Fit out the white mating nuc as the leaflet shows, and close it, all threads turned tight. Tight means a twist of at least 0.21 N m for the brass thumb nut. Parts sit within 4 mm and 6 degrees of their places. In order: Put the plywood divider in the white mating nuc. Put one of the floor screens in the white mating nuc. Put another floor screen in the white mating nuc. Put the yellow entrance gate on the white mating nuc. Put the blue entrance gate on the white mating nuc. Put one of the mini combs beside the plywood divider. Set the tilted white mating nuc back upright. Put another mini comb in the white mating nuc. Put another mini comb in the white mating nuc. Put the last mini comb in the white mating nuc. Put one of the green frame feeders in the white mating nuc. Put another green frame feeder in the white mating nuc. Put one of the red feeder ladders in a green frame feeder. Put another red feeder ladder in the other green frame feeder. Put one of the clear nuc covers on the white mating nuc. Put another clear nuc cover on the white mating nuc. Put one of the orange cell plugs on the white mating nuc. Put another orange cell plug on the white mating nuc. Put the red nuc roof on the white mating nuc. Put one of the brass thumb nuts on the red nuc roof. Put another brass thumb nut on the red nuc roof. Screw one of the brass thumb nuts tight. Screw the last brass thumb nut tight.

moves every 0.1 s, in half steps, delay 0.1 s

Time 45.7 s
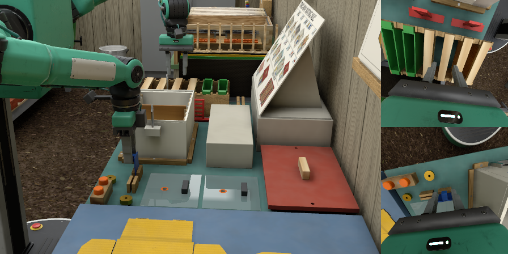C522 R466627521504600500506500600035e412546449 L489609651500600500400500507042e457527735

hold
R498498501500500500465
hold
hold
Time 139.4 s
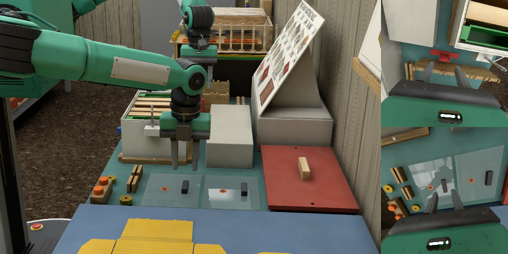C522 R500623503499600501600501493034e425543454 L508613621500600500400500508055e476518700

L498498501
hold
hold
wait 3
L498512501
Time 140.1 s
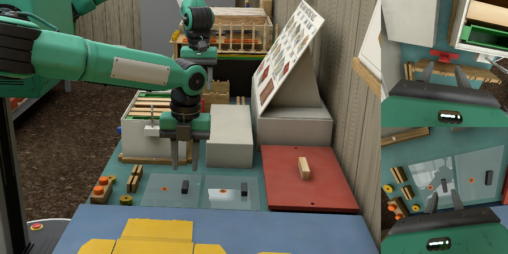C522 R500623503499600501600501493034e425543454 L508613621500600500400500508055e476518700

L497530502e510512489
L498548504e513520487
L498554501
L498544501
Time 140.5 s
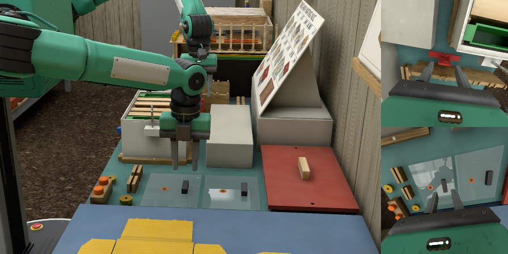C522 R500624503499600501600501493034e425543454 L508622621500600500400500508055e478522698

L498524501
hold
L497500502
hold
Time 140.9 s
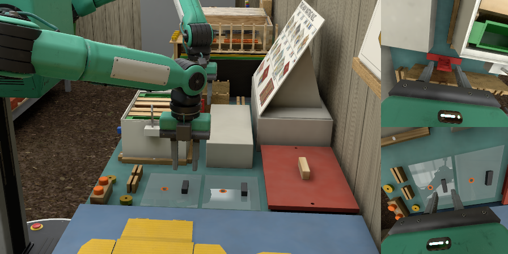C522 R500623503500600501600501493034e425543454 L508625621500600500400500508055e479523697

L499500503500502500474
hold
hold
hold
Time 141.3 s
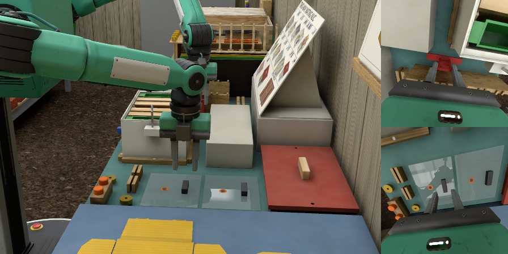C522 R500623503499600501600501493034e425543454 L508625621500600500400500509035e479524697

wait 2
L498482501
L498462501
L498430501
L498406501e478458513
